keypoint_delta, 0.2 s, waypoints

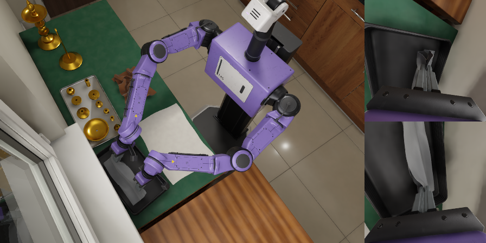R -212 1259 373, -35 89 -30, -68 -46 -58, 3. L -104 1259 246, -35 89 -30, -67 -46 -58, 3. Base. Camera 1335, 6 91 41, 100 -7 0

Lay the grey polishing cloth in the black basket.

R522526519499499498505503503 L517524516515509510510503505 B500500500
